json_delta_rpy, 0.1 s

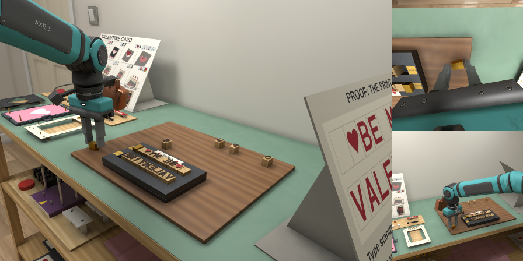R 738 154 36, 0 0 -100, 11 99 0, 33. Camera 192 -351 351, 86 34 -37, 38 -92 3

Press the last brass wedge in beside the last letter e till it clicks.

{"arm": {"rotation": {"roll": 0.0, "pitch": 0.1, "yaw": 0.5}, "grip": 0.00}}
